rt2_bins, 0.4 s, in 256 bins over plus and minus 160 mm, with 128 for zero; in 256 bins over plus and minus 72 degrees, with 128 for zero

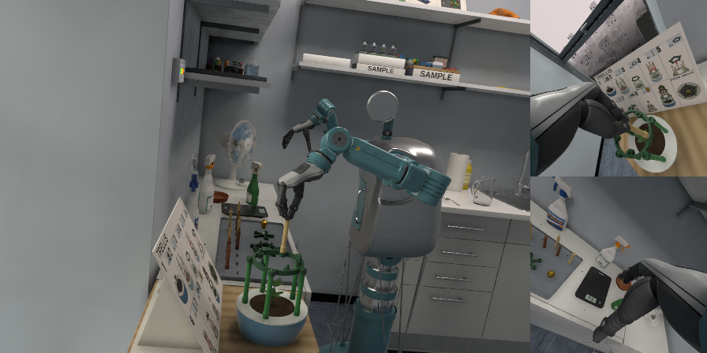R 411 -290 347, 0 0 -100, 100 0 0, 96, tips 15 -12 123, 21 106 124, 4 106 125. L 416 642 298, 3 2 -100, -79 -61 -4, 1, tips 15 -35 125, 21 -48 125, 4 -54 125. Base. Camera 417 1711 607, 6 -98 -20, -99 -9 12

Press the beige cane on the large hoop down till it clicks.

0 128 128 128 128 128 128 0 128 128 128 128 128 128 128 128 128 128 128 130 128 128 128 188 128 135 128 127 114 129 128 121 128 128 128 128
